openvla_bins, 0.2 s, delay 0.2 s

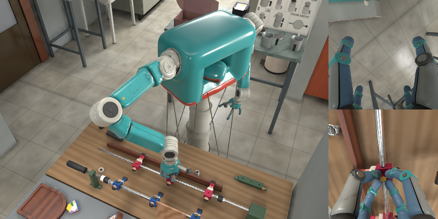R 30 294 1325, 4 68 73, -97 22 -14, 14, tips 0 -14 122, 14 0 123, 0 13 122, -13 0 123. L 451 2 2045, -19 49 85, -94 -35 -1, 126, tips 0 73 123, 73 0 123, 0 -73 123, -73 0 123. Base. Camera 2032, -1 -71 -70

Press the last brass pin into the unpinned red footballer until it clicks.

132 120 119 129 131 133 43 128 128 128 128 128 128 128 128 128 128 128 128 128 128 128 128 128 128 255 128 128 128 128 128 128 128 128 128 128 128 128 128 128 128
